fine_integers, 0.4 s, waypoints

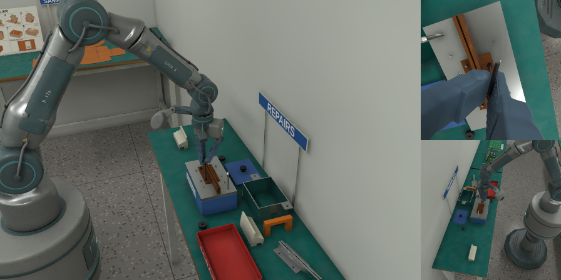R 530 154 163, -1 1 -100, -91 41 1, 3. Base. Camera 438 -901 898, 9 84 -53, 99 -13 -3
52973,15391,16310,-17049,26384,242,272,0,0,0

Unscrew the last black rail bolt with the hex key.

53122,15315,16276,-25956,17689,324,14,1,2,0
